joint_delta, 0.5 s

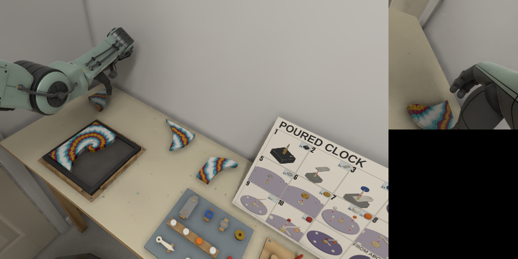R joints -4 40 49 39 -92 -108, 682 166 57, 14 7 -99, -34 94 2, 81, tips 19 6 149, 31 106 150, 8 106 150, -13 48 80. Torso joints 759. Base. Camera 101 -402 666, 67 16 -73, 35 -93 12

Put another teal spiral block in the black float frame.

R500503472498526486500t500499500i500500500m500500500r500500500
